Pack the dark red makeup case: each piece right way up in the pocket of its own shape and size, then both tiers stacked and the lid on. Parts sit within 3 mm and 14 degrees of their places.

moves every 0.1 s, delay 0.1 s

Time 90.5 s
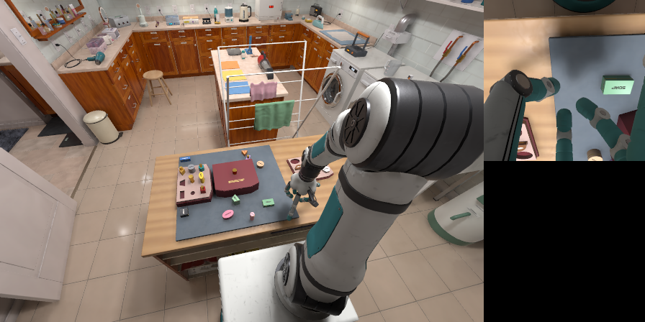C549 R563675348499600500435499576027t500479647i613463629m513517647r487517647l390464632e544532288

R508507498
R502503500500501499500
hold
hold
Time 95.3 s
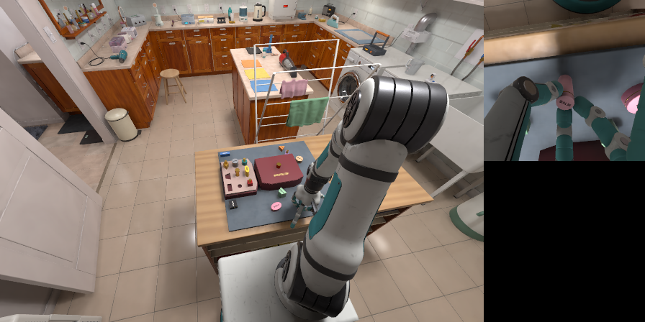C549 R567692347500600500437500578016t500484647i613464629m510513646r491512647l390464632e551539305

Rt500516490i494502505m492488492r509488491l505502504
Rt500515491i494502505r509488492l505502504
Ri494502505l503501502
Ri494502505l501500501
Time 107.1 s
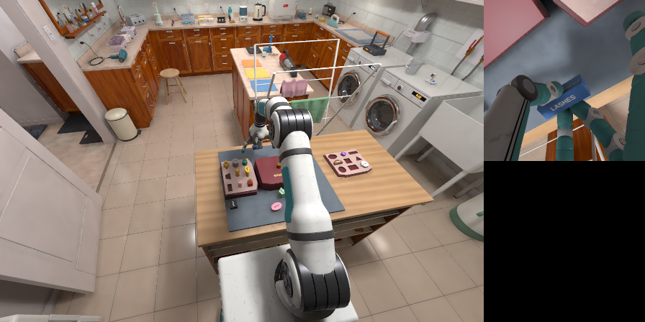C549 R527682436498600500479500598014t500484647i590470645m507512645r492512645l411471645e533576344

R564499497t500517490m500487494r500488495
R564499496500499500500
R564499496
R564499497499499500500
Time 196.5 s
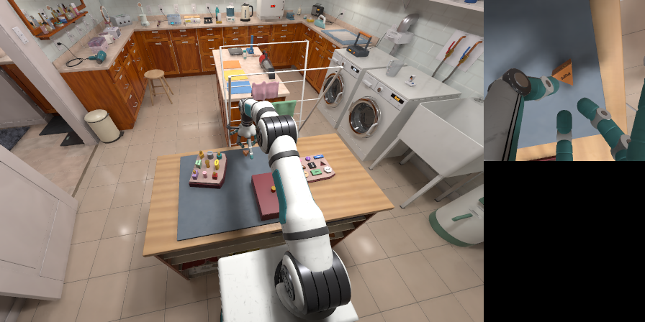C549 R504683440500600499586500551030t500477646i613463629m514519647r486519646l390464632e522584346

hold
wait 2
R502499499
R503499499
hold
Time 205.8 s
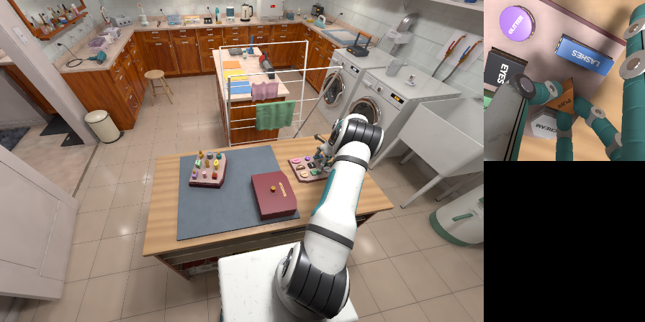C549 R615697419500600504596501473018t500483646i596469643m510513647r490515646l411471644e574583338

R500503499
R499504499
R499498499
hold
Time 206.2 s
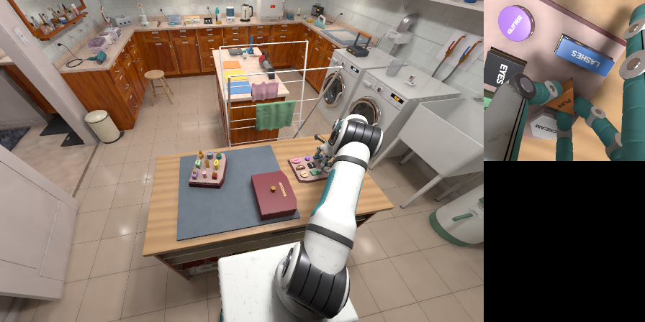C549 R615697419499600503596501473018t500483646i596469643m510513647r490515646l410470644e574584339

hold
R500499499
hold
hold
R499499499501500499500
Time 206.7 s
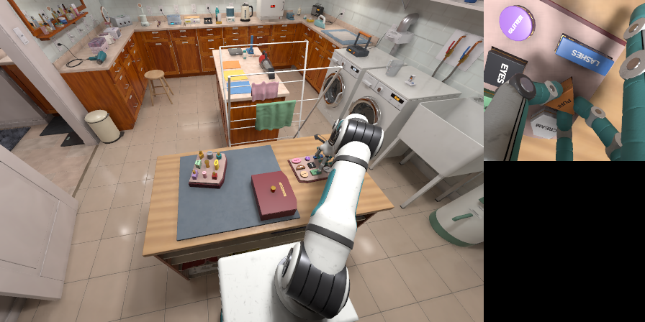C549 R615697419500600504596501473018t500483646i596469643m510513647r490515646l410470644e574583338

R500498499501500498500
R500498499500500497500
hold
R500500499
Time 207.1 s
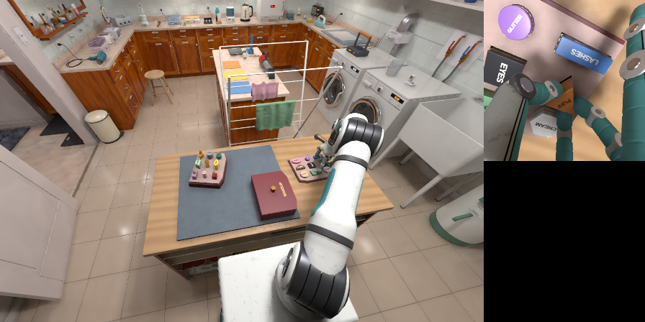C549 R615697419503600504596499473018t500483646i596469643m510513647r490515646l410470644e574582338

R500501498501500500500
R500501498
R500501499
R500501500
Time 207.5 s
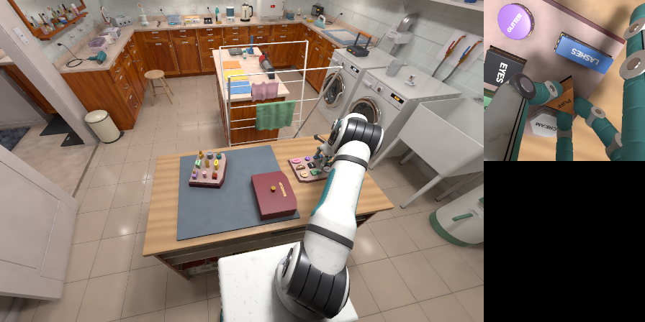C549 R615697419502600504596499473018t500483646i596469643m510513647r490515646l410469644e574582338

R499501500
R498501500
R498501499
R498501497
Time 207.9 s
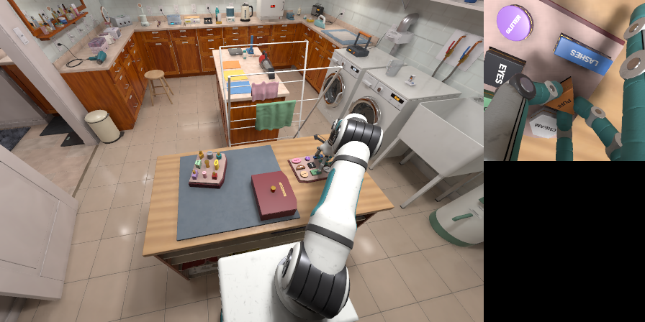C549 R615697420502600504596499473018t500483646i596469643m510513647r490515646l409470644e574583339

R499501497
R500502498
hold
R500503499
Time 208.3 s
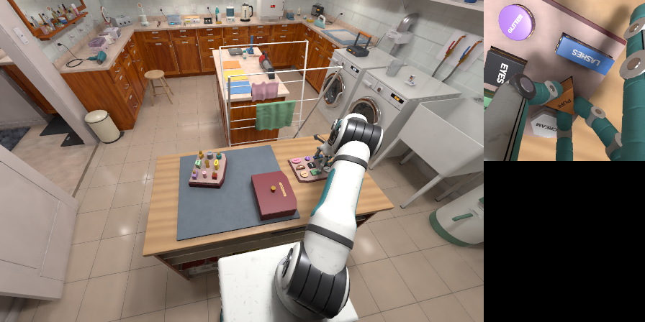C549 R615697419502600504596499473018t500483646i596469642m510513647r490515646l410470644e574583339

R500505499
R499499499500500500500
R499498498501500499500
hold
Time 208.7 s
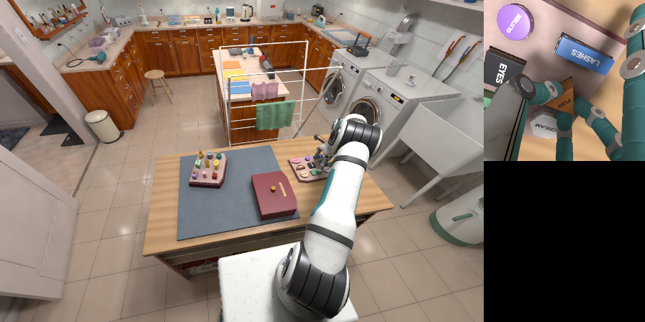C549 R615697419501600502596500473018t500483646i596469642m510513647r490515646l410470644e574583339

hold
hold
Rm488489491r510490493
hold
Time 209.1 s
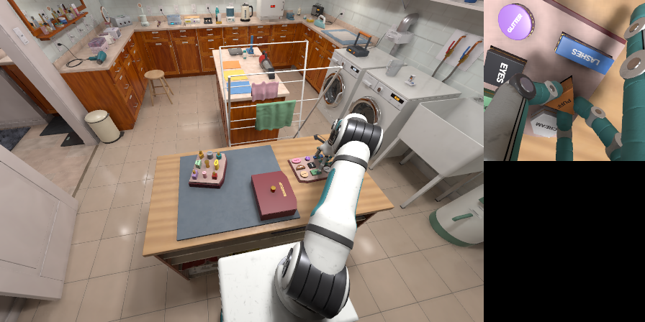C549 R615697419502600504596499473018t500483646i596469642m510513647r489515646l410470644e574582338

R500498500501500500500
R500498500501501501500
hold
hold
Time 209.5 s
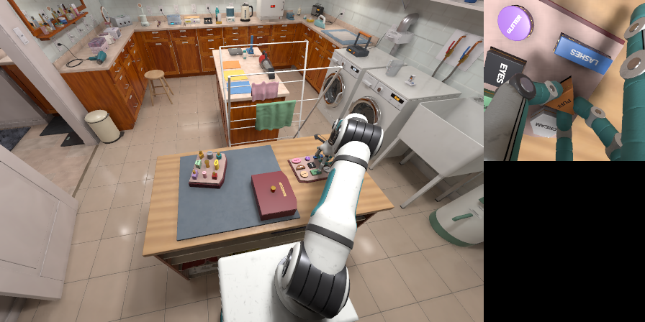C549 R615697419501600504596500472018t500483646i596469642m509513647r489515646l410470644e574583338

R499500500
R500501501
R499501500
R498500499
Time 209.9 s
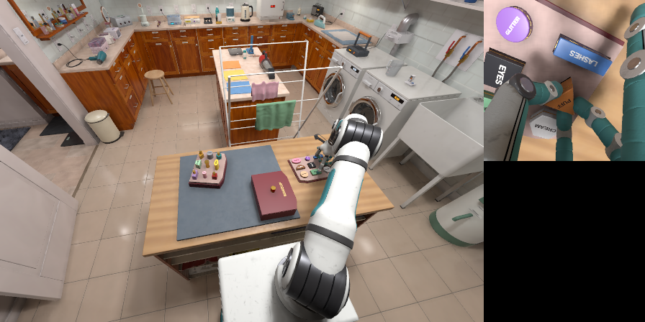C549 R615697420501600504596500472018t500483646i596469642m509513647r489515646l409470644e574583339

R498500498
R499500497
R500500497
R501500498
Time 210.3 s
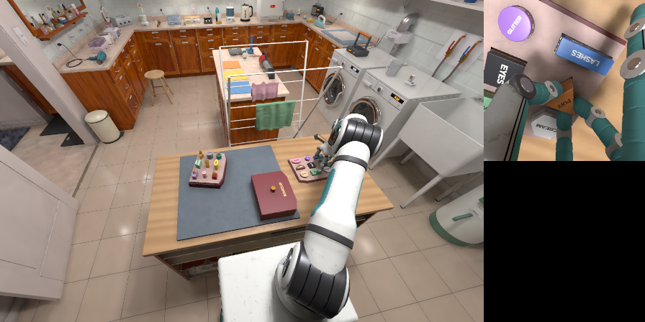C549 R615697419501600504596500472018t500483646i596469642m509513647r489515646l410470644e574583338

R501501499
R501501500
R500501500
R499502499
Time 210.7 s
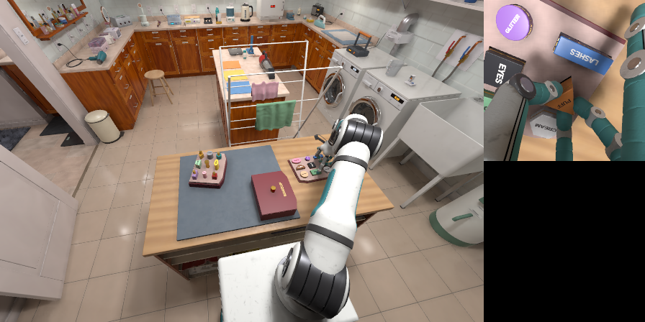C549 R615697419501600503596500472018t500483646i596469642m509513647r489515646l410470644e574584339

R498503499
R499504499
R500499499
R500498499501500499500
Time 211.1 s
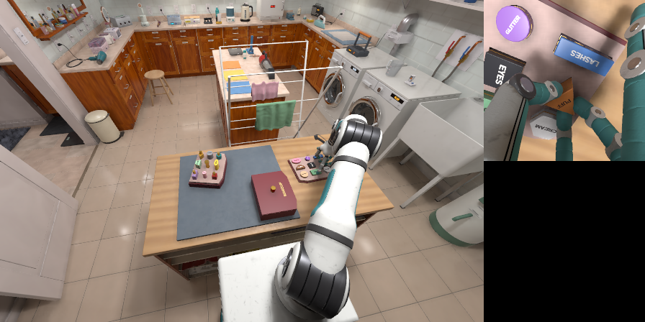C549 R615697420500600503596501472018t500483646i596469642m509513647r489515646l409470644e574584339

R499499499
hold
hold
hold
hold
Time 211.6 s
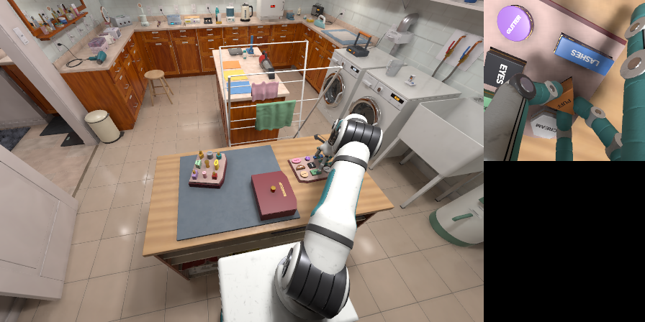C549 R615697419501600503596500472018t500483646i597468642m509513647r489515646l410470644e574583339

R500498498502499499500
hold
hold
R499500499
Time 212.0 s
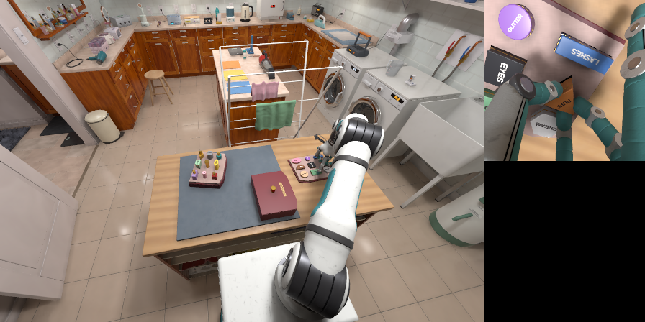C549 R615697419501600504596500473018t500483646i597468642m509513647r489515646l410470644e574582338

R498501499
R498502498
hold
R501502497
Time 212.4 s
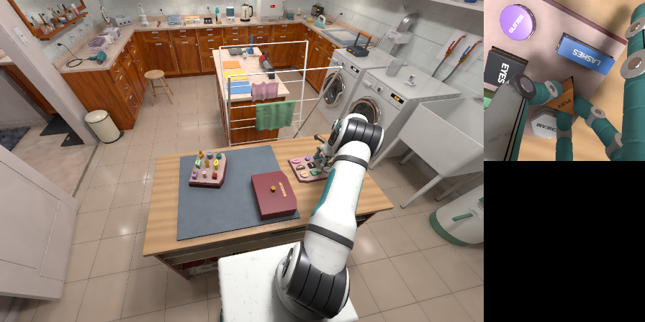C549 R615697419501600504596500473018t500483646i597468642m509513647r489515646l410470644e574582338

R502502498
R502501499
R501501500
R500501501
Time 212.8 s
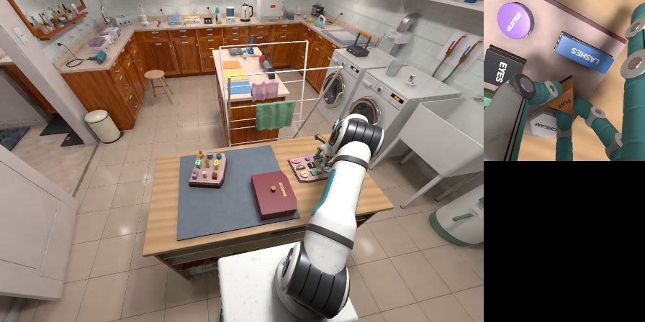C549 R616697419501600504596500473018t500483646i597468642m509513647r489515646l409469643e575583338

R498501501
R497501500
R499502498
hold
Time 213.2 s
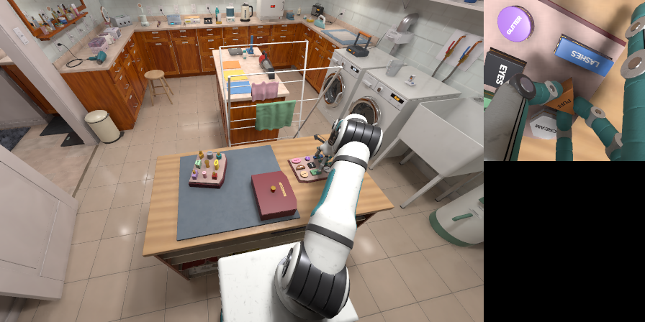C549 R615697420501600504596500473018t500483646i597468642m509513647r489515646l409470643e574583339

R499499499501500500500
R499498499
R500499499
hold
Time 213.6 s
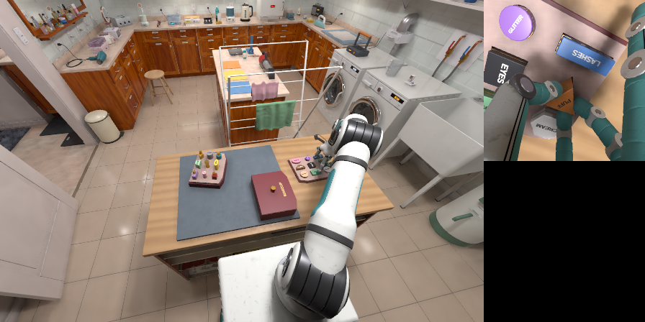C549 R615697419500600504596501473018t500483646i597468642m509513647r489515646l410470644e574583338

R500499499501500499500
hold
hold
R500500499499500501500
R501501499498500502500r511490492
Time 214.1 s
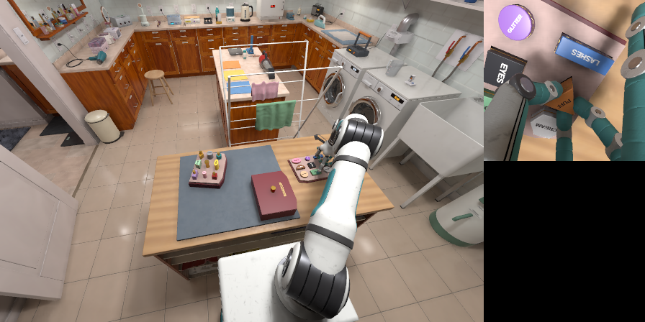C549 R615697419500600503596501473018t500483646i597468642m509513647r489515646l410470644e575584339

R501502499498500502500
R500502499498500501500
R500502500498500501500
R500502500498500501500
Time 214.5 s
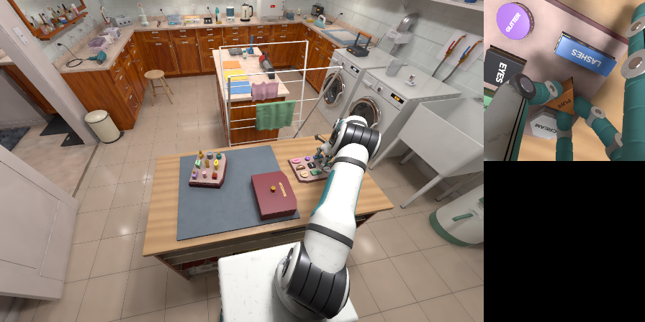C549 R615698419497600499596503473018t500483646i597468642m510513647r489515646l410470644e576588340

R500503499498500501500
R500502499499500501500
hold
R499500499500500500500
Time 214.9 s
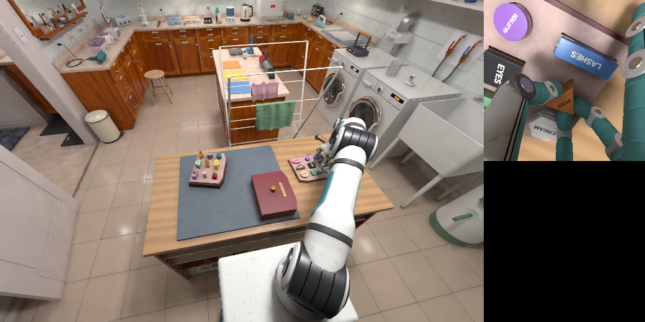C549 R615699419495600497596504473018t500483646i597468642m510513646r489515646l410470644e576590340

hold
hold
Rt500508496i502500499m492493495r507493495l501501501
Rt500502499i501500500m498498499r502498499l500500501
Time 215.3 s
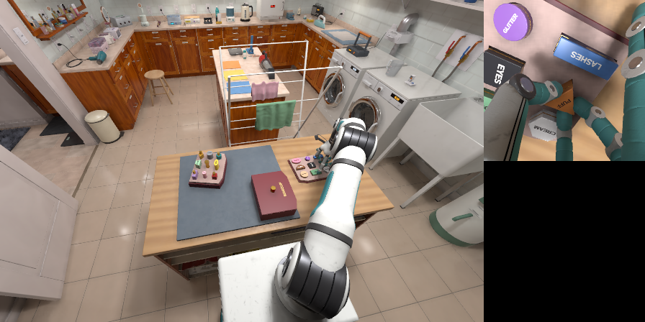C549 R615699419495600497596504473018t500483646i597468642m510513646r489515646l410470644e576591341

Rt500499500m500501500r500501500l501500500
Rm501501500r500501500l500500499
Ri499500500r500501500
Rt500500499i499500501m501502500l500500501
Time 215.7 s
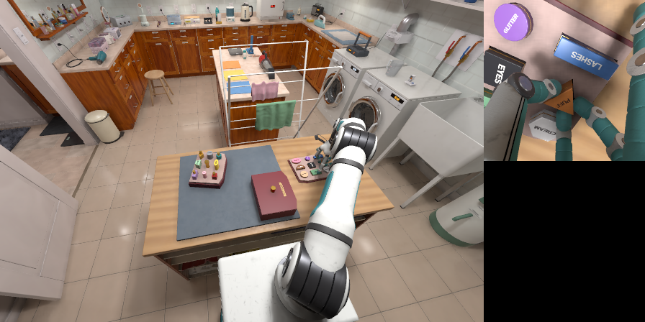C549 R615699419495600496596504473021t500481646i597469642m510514646r488516646l410470643e576591341

R500500499t500497499i501499499m503504500r498504499l499500500
Rt500496499m503505500l499500500
Ri501500500m503505501
Rt500499500i498501501m503505501r500501500
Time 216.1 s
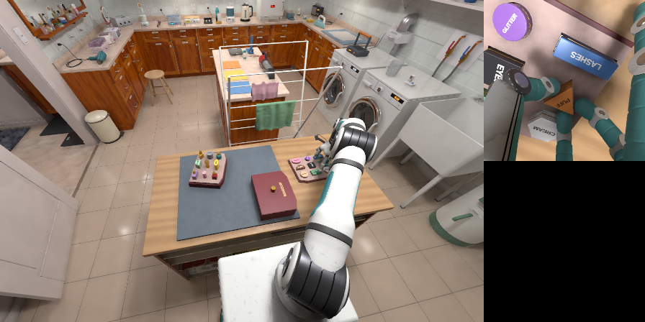C549 R615699419495600496596504473029t500477645i598468641m512517646r486519645l409469643e576591341

R499498499i498501502
R499493499i499500501
R499484499i499500501m501502501
R496469498t500500501i506498496r500500501l493498496
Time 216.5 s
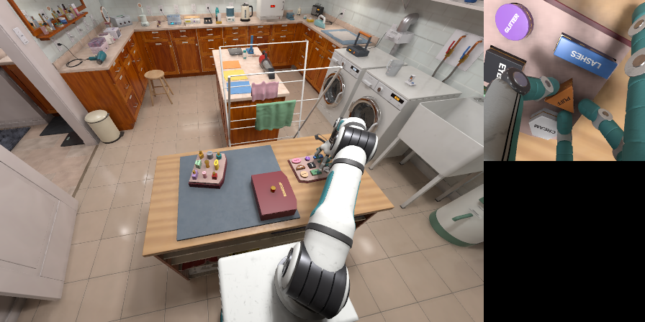C549 R615695419495600497596504473031t500478645i597468642m514520647r487519646l408470643e576589340

R489457498500498500500t500499501i507498495m500499500l486496492
R473451497500495500500i512496491l484495490
R457453496500492500500i507498494l487496491
R444457495501490500500l492498493
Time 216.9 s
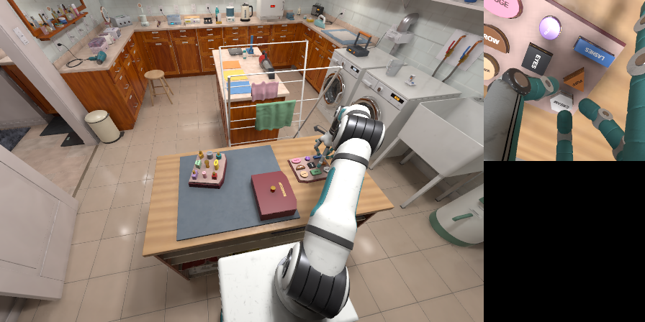C549 R602675419496600497598503482031t500477646i605466636m515520647r487519647l391464633e569573336

R437465494501488500500i504499497l495499496
R435479494500487500500i505498496
R435492494500486500500l496499496
R436498494500486501500i504499497l497499497
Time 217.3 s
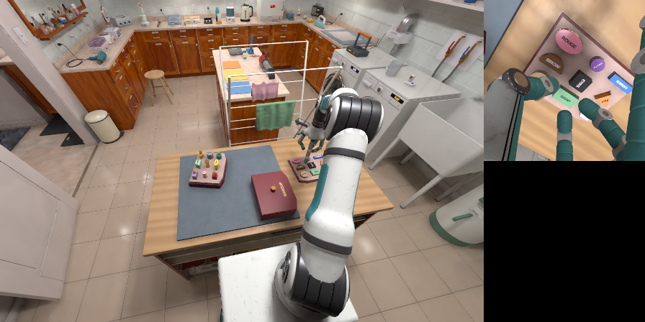C549 R574668417497600498600503501031t500477646i608464633m515520647r487519647l389464631e555559330

R436499494501486501500i504499496
R436499494501486500500i504499496
R436499494501486500500
R436499494501485501500
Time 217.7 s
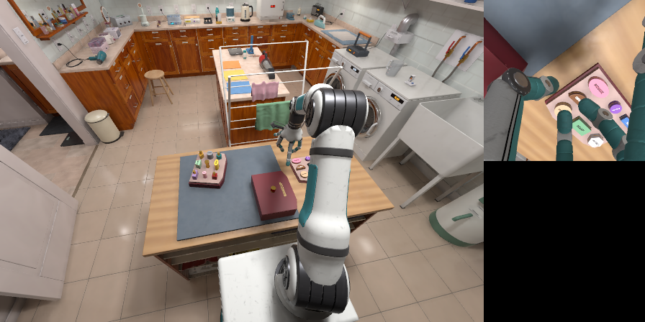C549 R546668415498600498597502523031t500477646i609465633m515520647r487519647l389464631e543554328

R436499493500485501500
R436499494500485500500
R437499494501485500500
R437499494501485500500
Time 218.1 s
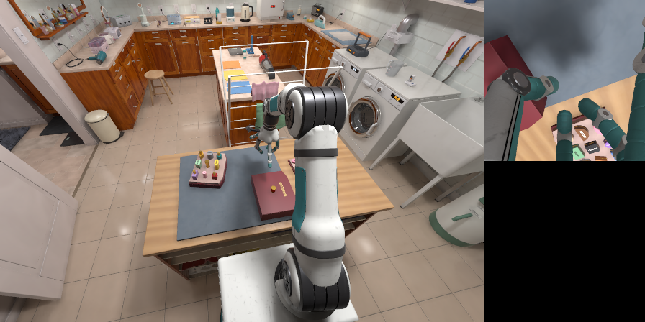C549 R519668412499600499590502544031t500477646i609465633m515520647r487519647l389464631e531553326

R437499494501486501500
R437499495500486501500
R437499495500485500500
R437499494501485500500
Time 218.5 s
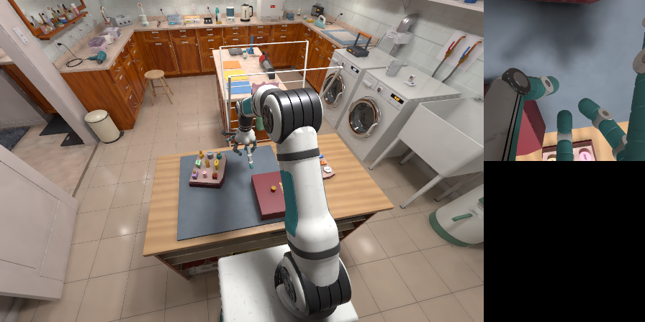C549 R491668410500600499578501563031t500477646i609465633m515520647r487519647l389464631e520555326

R437500493501486500500
R437499494500487501500
R439499495500487501500
R444499495501488500500
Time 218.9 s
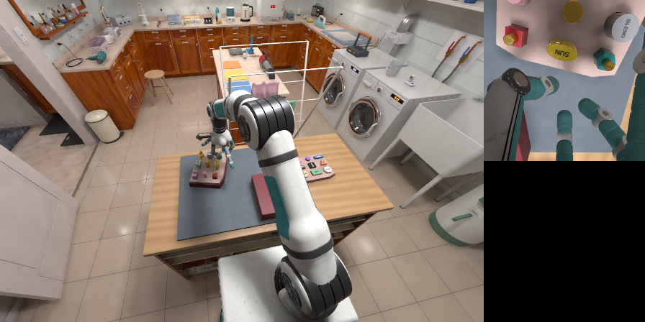C549 R464668409500600500564500577031t500477646i609465633m515520647r487519647l389464631e508560327

R453499495501490500500
R470499496500494501500
R487499498500497501500
R497498499
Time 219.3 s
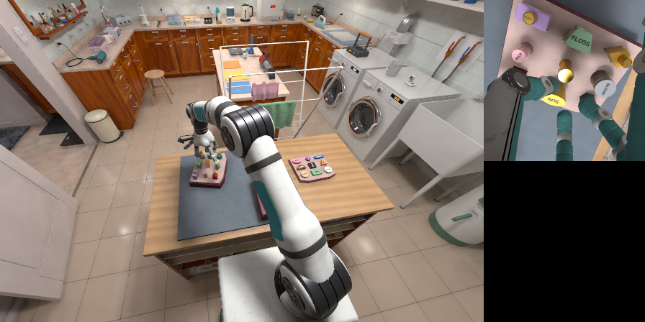C549 R452668407500600500557500582031t500477646i609465633m515520647r487519647l389464631e501565327

hold
hold
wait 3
R503499499
R503499500
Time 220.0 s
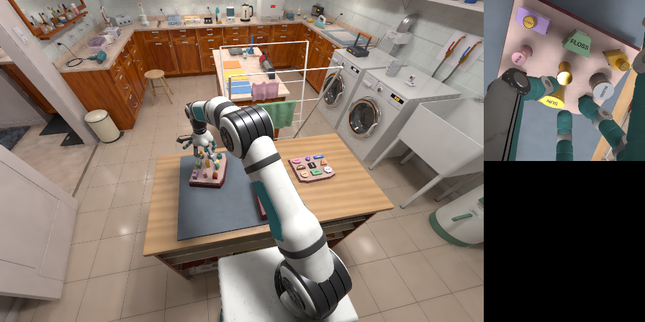C549 R452668407500600500557500582031t500477646i609465633m515520647r487519647l389464631e501565327

hold
R502499499
hold
hold
R501501499
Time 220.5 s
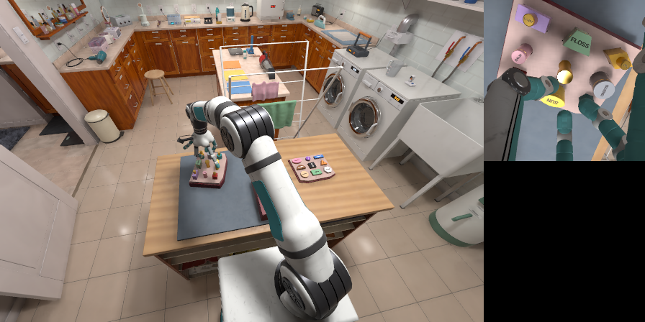C549 R452668408500600500557500582031t500477646i609465633m515520647r487519647l389464631e501565327

R501505499
R501515499
R501523499
R501527499
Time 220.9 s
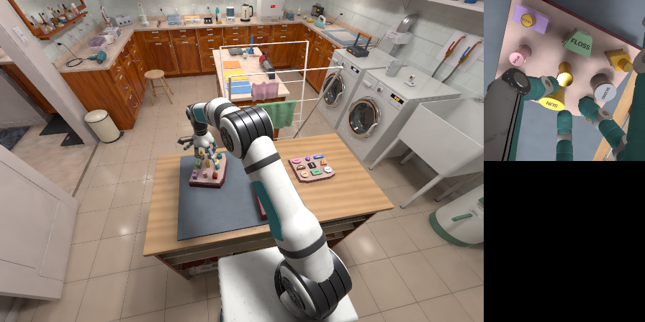C549 R452673408500600500557500582031t500477646i609465633m515520647r487519647l389464631e500567329

R501526499
R501518499
R501509499t500501500m499499500r501499500
Rt500504500m497496500r503496500
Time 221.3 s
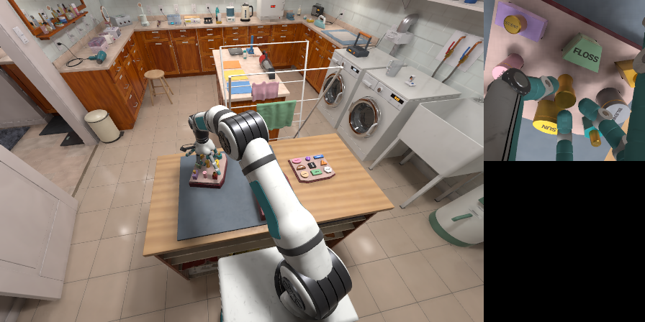C549 R452683407500600500557500582031t500477646i609465633m515519647r487519647l389464631e499571331

Rm496496500
Rt500504500m497496500r503496500
Rt500504500m497496500r503496500
Rt500504500m500499500r503496500
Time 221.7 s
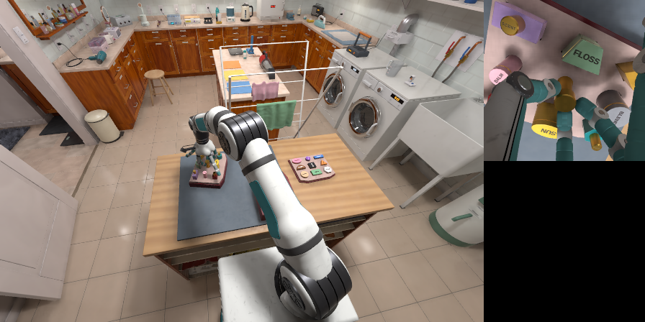C549 R452683408500600500557500582022t500481647i609465633m511516647r489515647l389464631e499571331

Rt500505497m496495497r503495497l499500499
Rt500517489i501500499m490486490r509487490l501500501
Rt500526481i498501502m484479483r515479483l504501504
Rt500528480i495502504m484478482r516478482l506502505
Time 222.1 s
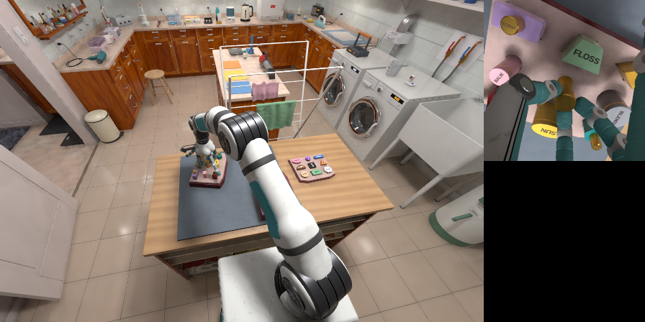C549 R452683407500600500557500582018t500483646i608465633m511514646r491514646l390464632e499571331

Rt500528479i495502504m483478481r516478481l507502506
Ri495501504l506502505
Ri494502504l506502504
Rl504501503
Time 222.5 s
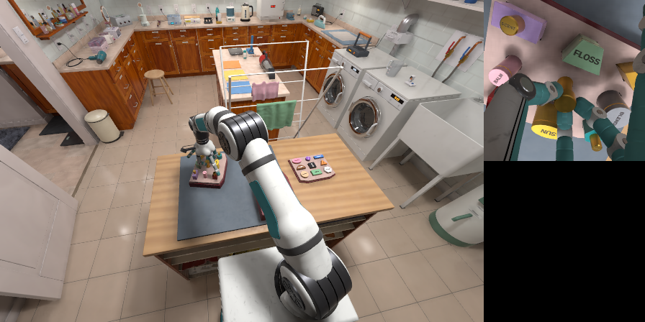C549 R452683407500600500557500582017t500484645i602467639m510514646r491513646l398467639e499571331

hold
Ri496501502l503501502
R501497499i496501502l501500500
Ri496501502
Ri496501502l501501501
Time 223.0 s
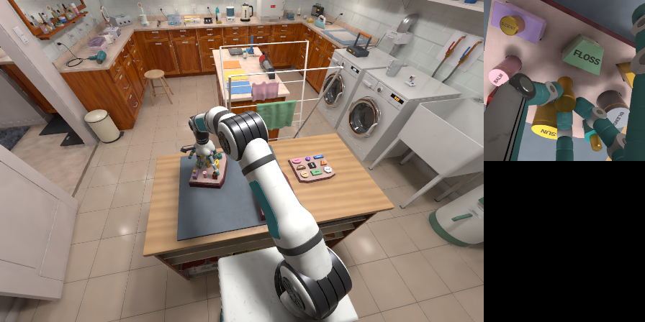C549 R452683407500600500557500582017t500484645i595469642m510514646r491513646l402468641e499571330

Ri496501502l505502503
Ri496501502l504502503
R503495500l501500500
R506491500500501500500i498501501l501500500
